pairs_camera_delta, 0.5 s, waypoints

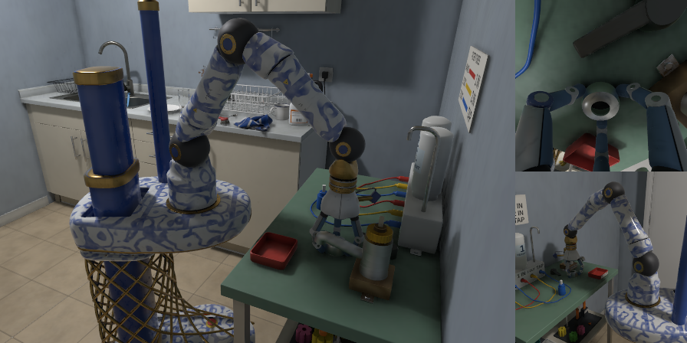R 187 175 845, -1 92 39, -23 38 -90, 53, tips 0 -34 146, 28 17 146, -31 19 146. Base. Camera 501, 1 -92 -39

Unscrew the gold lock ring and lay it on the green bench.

position x=+0 y=+0 z=+0 rotation rx=+0.0 ry=-0.2 rz=-0.1 grip=+18 thumb thumb_x=+0 thumb_y=-9 thumb_z=+1 index index_x=+10 index_y=+5 index_z=+0 middle middle_x=-7 middle_y=+3 middle_z=+0 | base forward=+0 left=+0 turn_left=+0.0
